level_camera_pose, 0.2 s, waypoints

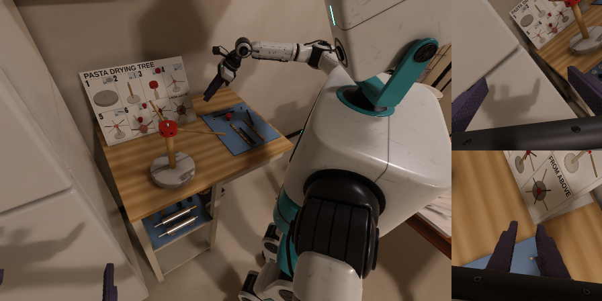R -37 556 872, -52 86 -3, -5 1 100, 30. L -221 399 96, -38 33 87, 88 43 21, 128. Base. Camera 716, 6 72 69, 100 -9 0
R491639468448586497495501600030 L445600274462533587588543521128 B500500500

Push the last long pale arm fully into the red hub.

R496644476449585489480500598030
